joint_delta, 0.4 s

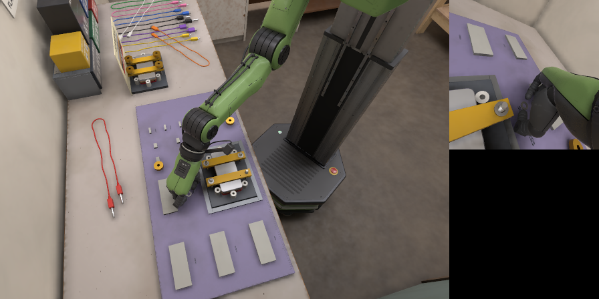R joints 35 -8 52 -51 -10, 671 -59 6, 1 0 -100, 98 22 1, 14, tips 17 27 107, 17 67 107, 7 44 74, -10 40 66. Torso joints 804. Base. Camera 806 205 728, -37 -35 -86, -69 72 1

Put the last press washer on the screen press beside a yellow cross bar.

R502500495504500494t500504500i500496500m500500500r500500500 B500500500
